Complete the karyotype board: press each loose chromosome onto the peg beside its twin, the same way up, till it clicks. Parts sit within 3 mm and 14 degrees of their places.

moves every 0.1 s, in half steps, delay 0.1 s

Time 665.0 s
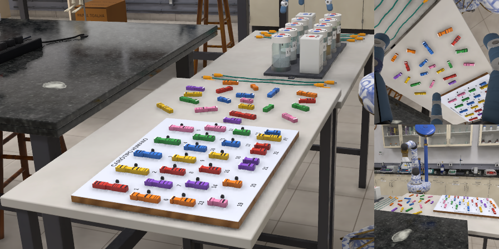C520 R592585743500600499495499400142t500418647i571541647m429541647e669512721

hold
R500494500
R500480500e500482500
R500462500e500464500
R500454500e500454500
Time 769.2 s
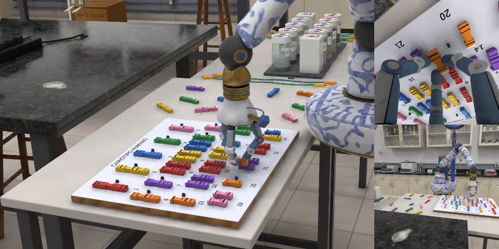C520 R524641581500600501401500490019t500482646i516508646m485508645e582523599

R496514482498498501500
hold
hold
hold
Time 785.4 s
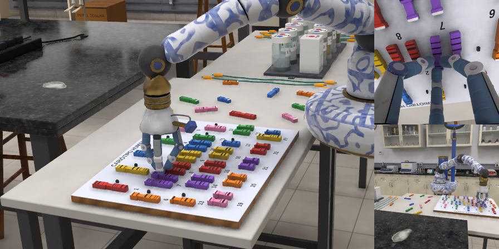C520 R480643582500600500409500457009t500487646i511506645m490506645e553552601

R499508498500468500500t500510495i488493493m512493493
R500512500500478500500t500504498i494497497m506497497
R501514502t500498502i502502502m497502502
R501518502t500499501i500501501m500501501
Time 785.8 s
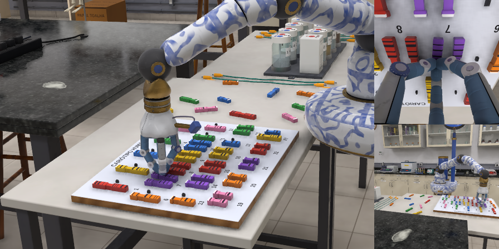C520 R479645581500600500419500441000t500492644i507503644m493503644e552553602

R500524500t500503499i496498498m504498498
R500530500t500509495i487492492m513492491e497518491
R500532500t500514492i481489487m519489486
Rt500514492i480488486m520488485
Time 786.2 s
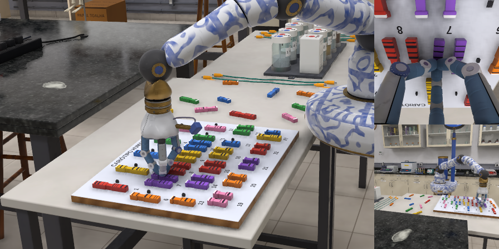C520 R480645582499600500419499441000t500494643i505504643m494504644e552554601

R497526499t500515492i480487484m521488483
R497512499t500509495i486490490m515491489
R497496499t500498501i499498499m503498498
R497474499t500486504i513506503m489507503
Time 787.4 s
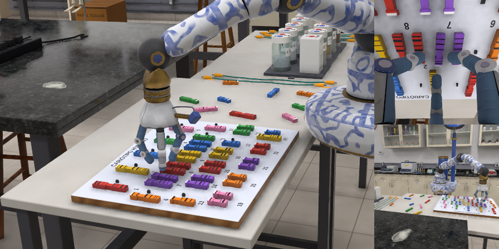C520 R480639584500600500417500445041t500471646i524514646m475514646e554550602

R524498596500542500500
R528498613500552500500e516452526
R530498621500556500500e514458527
R531498623500556500500e511464530
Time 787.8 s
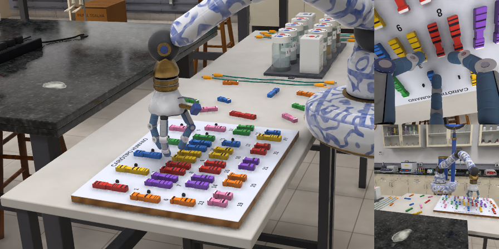C520 R485639604499600500403499474041t500471646i524514646m475514646e557540607

R532498625502556499500
R532498625501556497500
R531500623500556500500
R529500623500556500500
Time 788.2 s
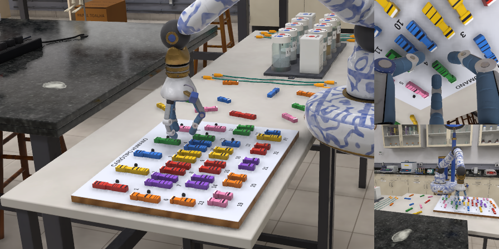C520 R492639633499600499402500520041t500471646i524514646m475514646e559532617

R531500623502556499500
R531500623502556499500e489496534
R531498623502556499500e487500534
R531498623500556500500e485504541
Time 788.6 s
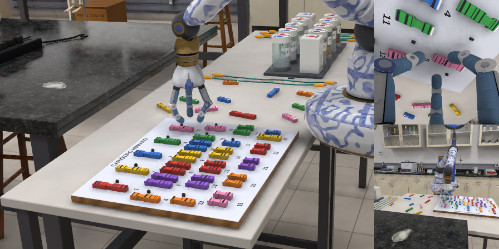C520 R498639656500600500416500554041t500471646i524514646m475514646e558530623

R532500625500556500500
R532500625502556499500
R531500623502556499500
R531502623500556500500
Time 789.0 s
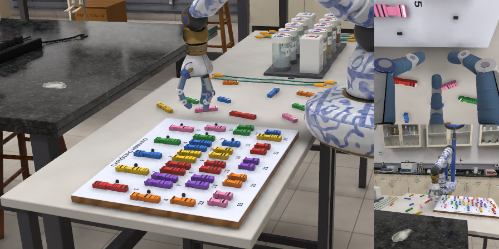C520 R505639685500600500448500586041t500471646i524514646m475514646e553532636

R532502620500556500500e477524555
R527508605502548499500
R522516586503540501500
R516524562503528501500
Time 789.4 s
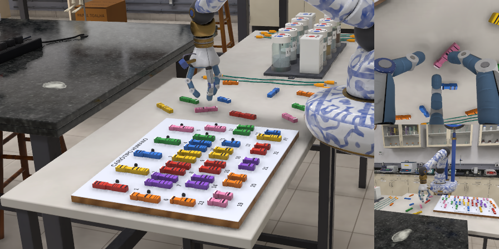C520 R511641707500600500482500598041t500471646i524514646m475514646e549538648

R510526539500518500500
R504518518500508500500
hold
hold
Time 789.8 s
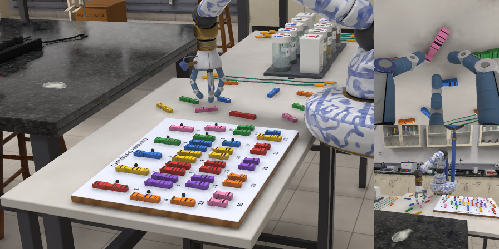C520 R512644712500600500490500600041t500471646i524514646m475514646e547541652

hold
R501514497500502500500
R502528495500504500500
R501536496
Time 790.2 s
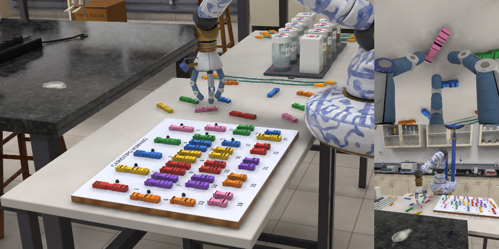C520 R512647712500600500492500600041t500471646i524514646m475514646e546542652

R501534497t500503500i498499500m502499500
R500526500t500508500i493496500m507496500
R502516499t500512500i490494500m510494500
R500506500t500502499i497498499m503498499
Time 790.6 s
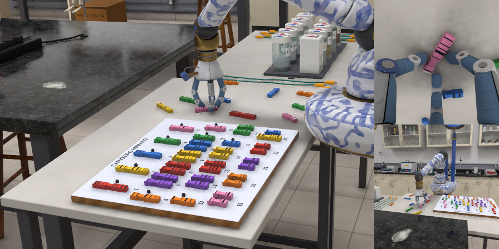C520 R512653712500600500492500600027t500479647i519511647m481511647e545545653

Rt500504499i494497498m505497498
Rt500504499i495497498m505497498
hold
hold
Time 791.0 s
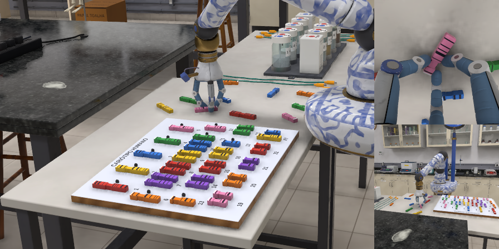C520 R512653711500600500492500600019t500481646i514508645m485509645e545545653

hold
R501482502
R500462500500498500500e508484487
R497446491500488500500
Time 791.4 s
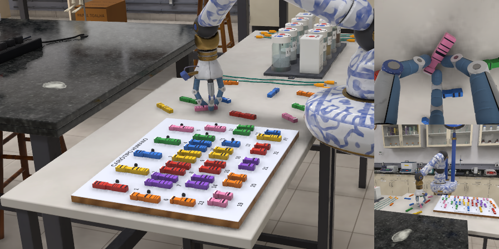C520 R512649712500600500492500600018t500482646i514508645m486509645e546543652

R491442482500472500500
R485452469500450500500
R480468461500432500500
R476484451499420498500
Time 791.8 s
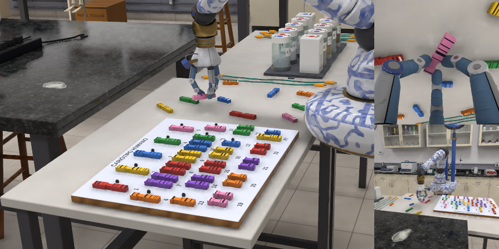C520 R510640707499600500466500594018t500482646i514508645m486509645e549538649

R475494447499414498500
R475500447499412498500e508488487
R475500447500412500500
R475500447499412498500
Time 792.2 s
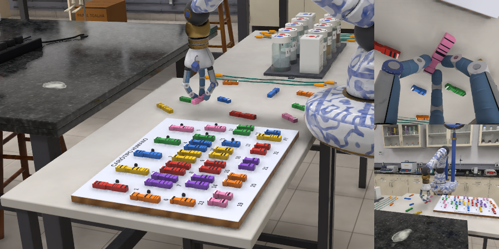C520 R505639696500600500417500556018t500482646i514508645m486509645e552533646

R475500447499412498500t500504498i499497499m501498499
R475500447500412500500
R476500445498412501500
R477498447497412499500e504496494
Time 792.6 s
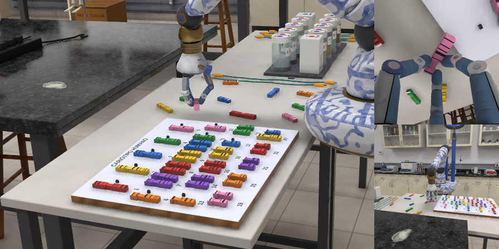C520 R499639683500600500401500487018t500482646i514508645m486509645e554530645

R475500447499412498500
R472502446500412500500
R476502449500414500500
R480506456498424501500m500497500
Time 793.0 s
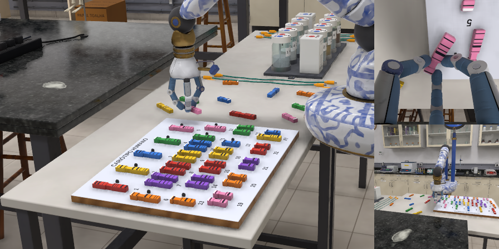C520 R495639674500600500423500436018t500482646i514508645m486509645e554530644

R482510462498438501500
R488516472500456500500
R494518483500472500500
R497512492500486500500
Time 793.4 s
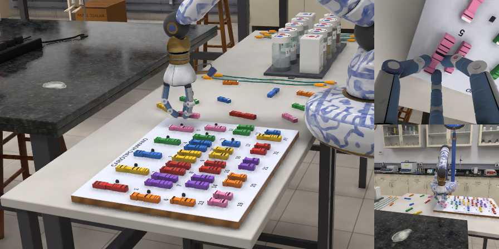C520 R491642666500600500457500410018t500482646i514508645m485508646e553532645

R497504499
hold
hold
R497502497500500500500
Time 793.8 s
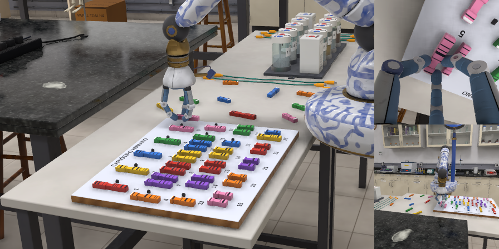C520 R491643666500600500458500409018t500482646i514508645m485508646e553532645

R494504496
R495506498
R497508499
R500510500
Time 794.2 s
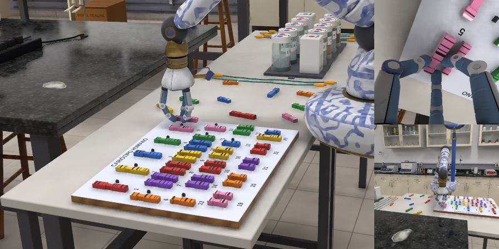C520 R490644666500600500459500409018t500482646i514508645m485508646e552534645

R500510500
R502508499
R502508499
R500508500
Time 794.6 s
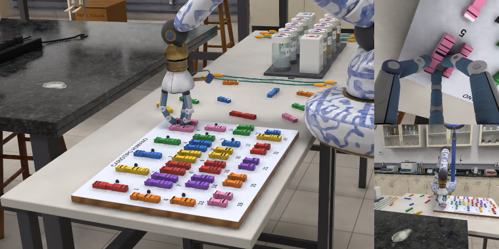C520 R490646665500600500459500409018t500482646i514508645m485508646e551534645

R501508502
hold
hold
hold
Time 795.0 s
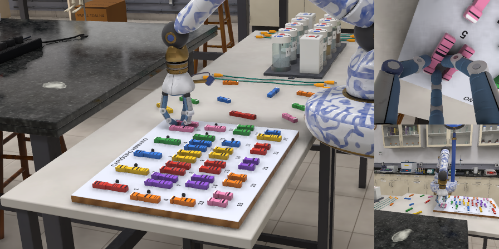C520 R490647666500600500459500409018t500482646i514508645m485508646e551535645

R500498500t500502499i500499500m500499500
Rt500499500i500500501m501500500
R499496498i501500500m499500500
R500494500t500499500i502501500m498501500
R500486500t500498500m497501500
R500478500500502500500t500497500i503502500m497502500e507490491
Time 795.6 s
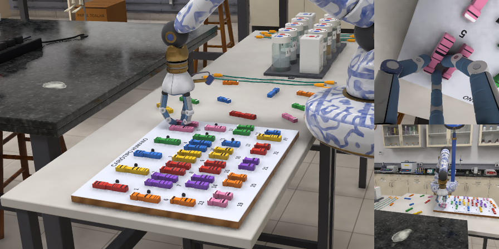C520 R490647665500600500459500409021t500480646i515509646m485509646e551535645

R500478500500514500500i503502500m497501500
R500484500500526500500t500502500i499499501m501500501
R501492504500534500500t500509500i493496501m507496501
R505496507500536500500t500511501i492495501m509495501
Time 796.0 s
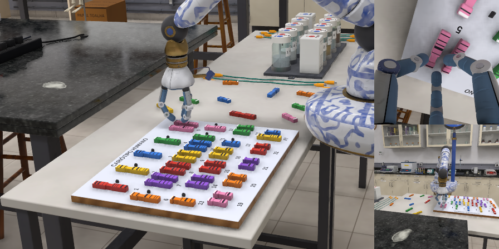C520 R490642666500600500447500415024t500479646i517510646m482510646e552533643

R506502506500536500500t500504498i494497497m506497497
R506504504500536500500t500516492i480488487m521488487
R503506503500536500500t500502499i497498499m503498499
R501508502500532500500t500512495i486492492m514492492
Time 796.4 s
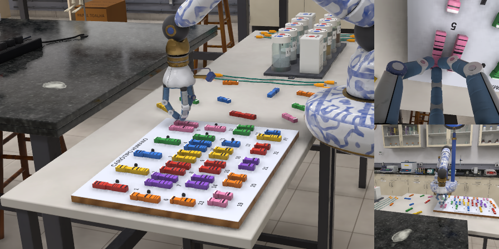C520 R491643667500600500429500429001t500490644i506504643m493504643e552533642

R500512500500520500500t500507497i491496495m509496495
R500514500t500500501i499500500m501500500
R500518500t500496502i504503502m496503502
R500524500t500502499i496498498m504498498
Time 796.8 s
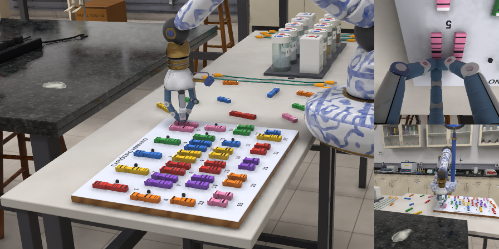C520 R491645667500600500419500441000t500492644i506503644m494503644e551535641

R499528498500500500500t500509495i487492491m514492490
R499530498t500516490i478487483m523487482
R497530499t500521486i473484476m528484475
R497526499t500521486i472483475m529484474
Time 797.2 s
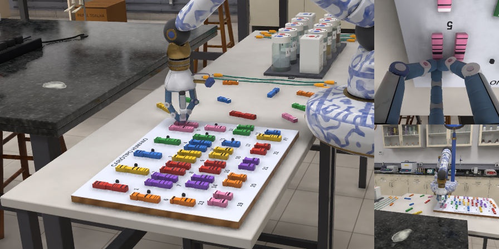C520 R492646667500600500419500442000t500494642i505503642m494503643e550535641

R497510497t500515492i479487484m522488483
R497492497t500500501i496497498m505497497
R497470497t500485504i513507504m488508503e512486492
R500454500t500479503i519511503m482511503
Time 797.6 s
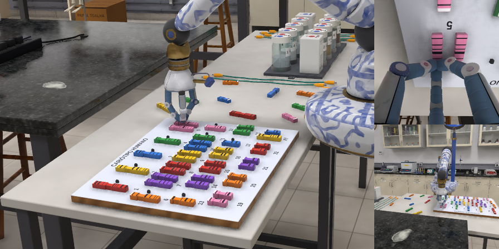C520 R491645667501600500419500442000t500493643i505503643m494503644e551535641

R500464500m483510503
hold
hold
Ri502501501
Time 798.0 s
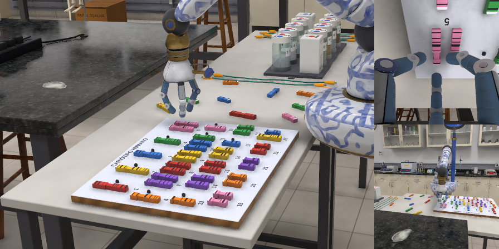C520 R491639667500600500419500441038t500473646i523513646m477513647e553532640

R503500503500502500500
R509500518500510500500
R516500539500524500500
R526498567500540500500
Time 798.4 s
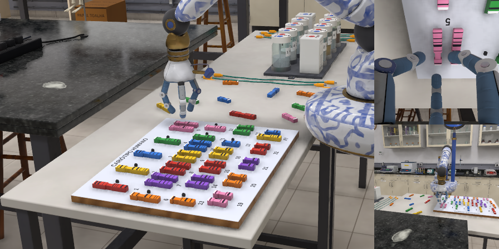C520 R492639669500600500416500446041t500472646i525514647m475514647e553532642

R537498591500556500500
R543500608500566500500
R545500615501570502500e496506537
R548500617501572502500
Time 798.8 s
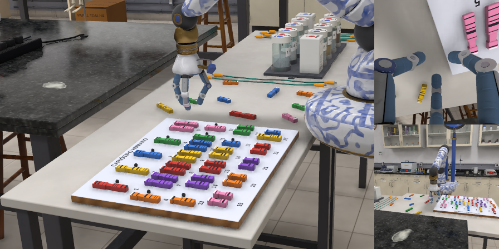C520 R499639686500600500402500478041t500472646i525514647m475514647e554531647

R548500617500572500500
R549500619502572499500
R547500619502570499500
R548500617500570500500
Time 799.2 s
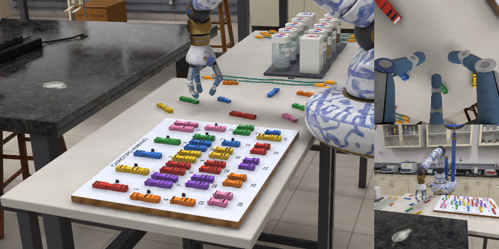C520 R508639710500600500405500530041t500472646i525514647m475514647e553534657

R548500617500572500500e491536558
R548500617503572501500e494540560
R545502615503572501500e498544566
R548500617503572501500e502548571
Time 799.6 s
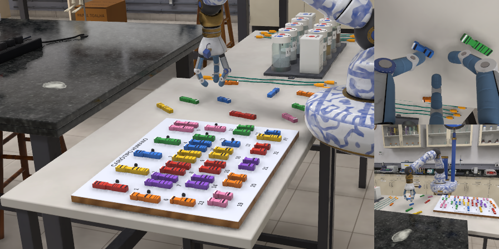C520 R519639738500600500438500578041t500472646i525514647m475514647e551544674

R546500617501570502500
R545502615501570502500
R547506613502570499500
R542510600502562499500
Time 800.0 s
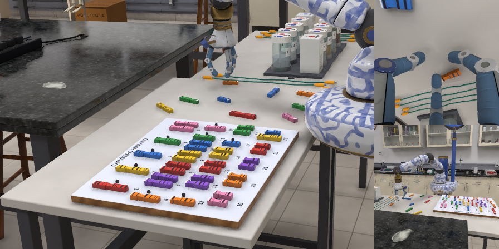C520 R529639762500600499485501599041t500472646i525514647m475514647e555556691

R533516582503552501500
R523524558501536502500
R513526538501522502500
R507518519503510501500
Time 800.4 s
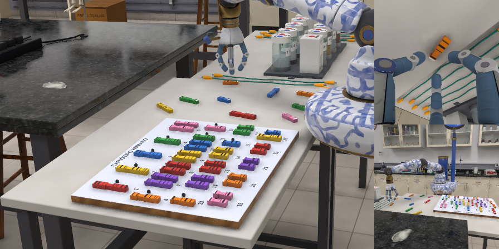C520 R536643778501600499518501598041t500472646i525514647m475514647e562567704

R502506506503504501500
hold
hold
hold
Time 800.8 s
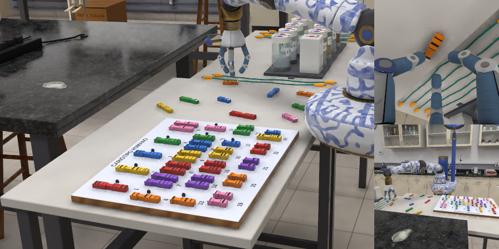C520 R536644779500600500522500598041t500472646i525514647m475514647e562567704

hold
R502512493500502500500
R502524487500506500500
R500522489
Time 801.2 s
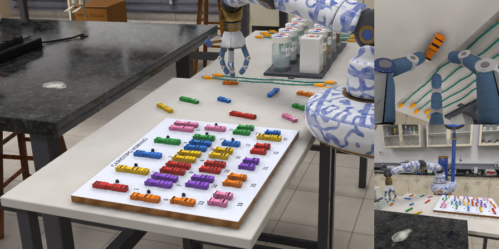C520 R536647778500600500523500597041t500472646i525514647m475514647e561567703

R501516496
R502518499
R500522500t500502501i497498500m503498500
R500518500t500508501i492495500m508496500
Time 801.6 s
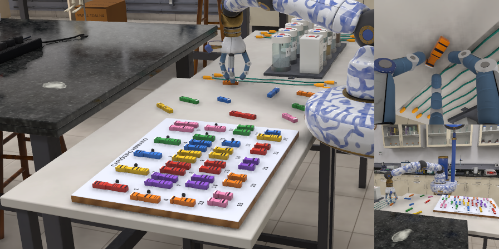C520 R536651778500600500524500597040t500472647i524514647m476514647e560568703

R500512500t500507500i494497499m505497499
R500506500t500505498i493496497m507496497
Rt500503500i498499500m503499500
Rt500504500i497498501m503499501
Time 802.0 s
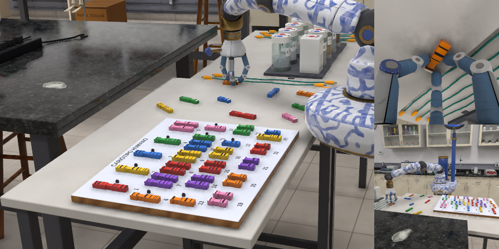C520 R536652778500600500524500597024t500479646i517510645m483510645e560569703

Rm502499501
Rt500503499i497498499m503498499
Rt500503498i496498497m504497497
R502498499t500505498i495497497m505497497
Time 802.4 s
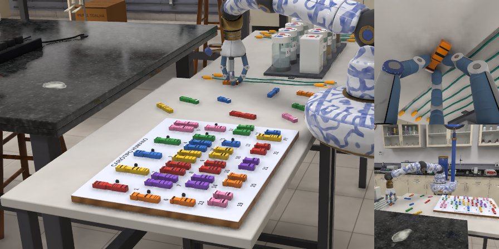C520 R536652778500600500524500597020t500482647i516509647m485509646e560569703

R502482499m504498499
R499462498i497497499m502498500
R495448480500492500500
R492444458500484500500e478444457
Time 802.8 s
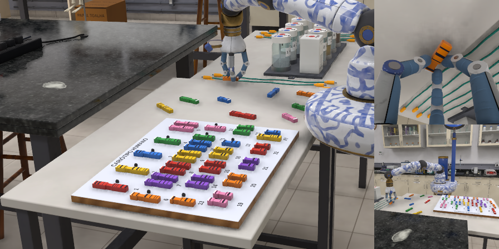C520 R536646776500600500522500597018t500482646i514509646m487509646e560564701

R484452425500472500500e466432429
R477466400499462498500e466426410
R475482382499454498500i498496499m502497499e471426402
R474494373499450498500
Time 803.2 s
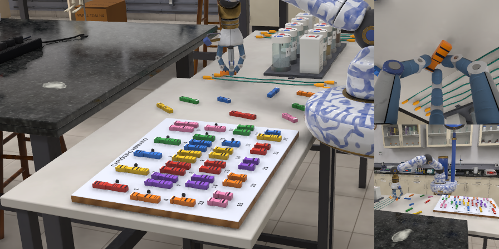C520 R532639760499600501501499600018t500482646i514509646m487509646e554553688

R474498369499448498500
R472498368499448498500
R472500368497450499500
R473500370497450497500e509456418
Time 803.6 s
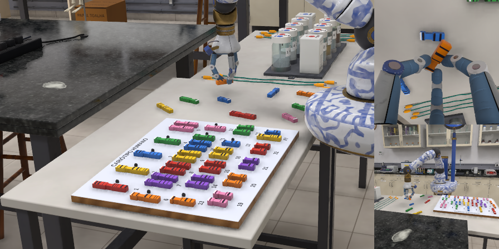C520 R526639730499600501461499592017t500482646i514508646m487508646e553536664

R473500370499450498500e512462419
R470498368499450498500e517464424
R472498368497450499500e522466431
R473500370497450499500i498496498m500497499
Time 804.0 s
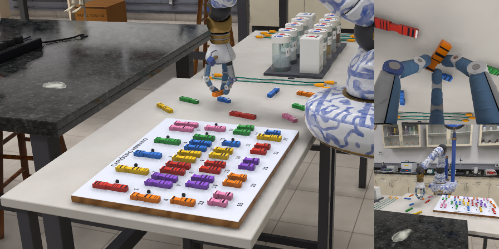C520 R521639706500600501434499575017t500482646i514508646m487508646e556529651

R473500372499450498500
R471500370499450498500
R473500370497450499500
R473500370498450501500
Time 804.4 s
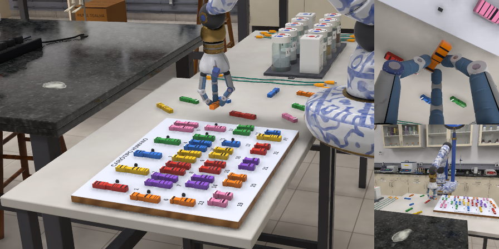C520 R515639675500600501409500542018t500482647i514508646m486508646e562523636

R473500370498450501500e518494445
R471498370500450500500
R473500370499450498500
R473500370497450499500
